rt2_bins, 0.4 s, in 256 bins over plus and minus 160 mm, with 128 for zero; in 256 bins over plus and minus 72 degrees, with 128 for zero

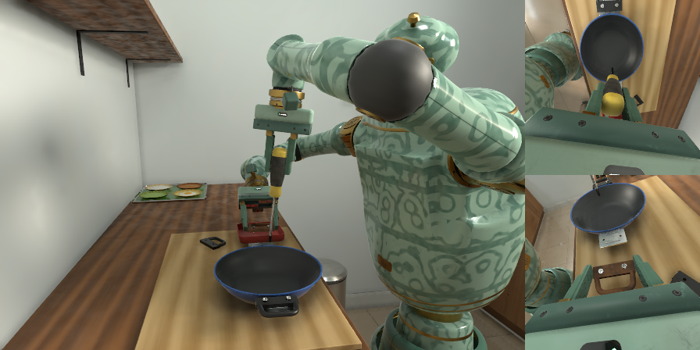R 434 -153 79, 11 81 -57, 99 -13 0, 71. L 437 34 266, 11 -5 -99, 90 -41 12, 29. Base. Camera 621 698 384, -22 -96 -19, -97 22 -1

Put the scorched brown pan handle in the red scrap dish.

0 114 76 118 128 128 135 113 127 188 127 125 118 128 210 128 128 128
